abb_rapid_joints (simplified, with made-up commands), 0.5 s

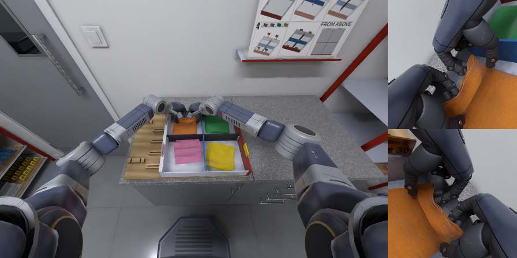R joints 16 65 -85 60 54 -42 19, 642 -6 48, 6 4 -100, 85 52 7, 29, tips 15 25 125, 23 69 125, 6 68 125, -10 40 65, -21 39 59. L joints 26 57 -73 64 52 -48 1, 642 77 50, 6 -4 -100, -84 53 -7, 30, tips 15 -23 124, 24 -68 125, 6 -68 125, -10 -40 66, -22 -40 58. Torso joints 657. Base. Head 0 52. Camera 110 0 641, 61 0 -79, 0 -100 0
T_ROB_R: MoveAbsJ [16.4,65.4,-84.7,59.9,53.7,-42.2,18.5], v10, fine, tool0;
T_ROB_R: g_MoveTo 28.6;
T_ROB_R: Set_thumb [14.9,24.8,124.6];
T_ROB_R: Set_index [23.5,68.5,125.3];
T_ROB_R: Set_middle [5.9,68.3,125.2];
T_ROB_R: Set_ring [-10.0,40.0,65.3];
T_ROB_R: Set_little [-21.0,39.1,59.2];
T_ROB_L: MoveAbsJ [26.0,57.4,-72.7,64.4,52.5,-48.2,1.5], v10, fine, tool0;
T_ROB_L: g_MoveTo 30.3;
T_ROB_L: Set_thumb [14.7,-23.0,123.9];
T_ROB_L: Set_index [23.8,-68.3,125.3];
T_ROB_L: Set_middle [6.5,-68.2,125.2];
T_ROB_L: Set_ring [-9.8,-40.3,65.8];
T_ROB_L: Set_little [-21.7,-39.7,57.9];
Set_torso [657.0];
Set_base [0.0,0.0,0.0];
Set_head [0.0,52.0];

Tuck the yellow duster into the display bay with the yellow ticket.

T_ROB_R: MoveAbsJ [16.1,68.9,-84.2,60.1,57.0,-44.3,17.7], v60, fine, tool0;
T_ROB_R: g_MoveTo 27.9;
T_ROB_R: Set_thumb [14.9,25.4,124.4];
T_ROB_R: Set_index [23.4,68.6,125.4];
T_ROB_R: Set_middle [5.9,68.9,125.2];
T_ROB_R: Set_ring [-10.0,40.2,66.5];
T_ROB_R: Set_little [-20.8,39.1,59.3];
T_ROB_L: MoveAbsJ [25.6,60.8,-72.2,64.7,54.9,-50.4,2.0], v60, fine, tool0;
T_ROB_L: g_MoveTo 28.4;
T_ROB_L: Set_thumb [14.7,-25.0,123.9];
T_ROB_L: Set_index [23.8,-68.9,125.3];
T_ROB_L: Set_middle [6.5,-68.5,125.1];
T_ROB_L: Set_ring [-9.6,-40.6,66.0];
T_ROB_L: Set_little [-20.7,-38.7,59.7];
Set_base [0.0,-0.1,0.0];
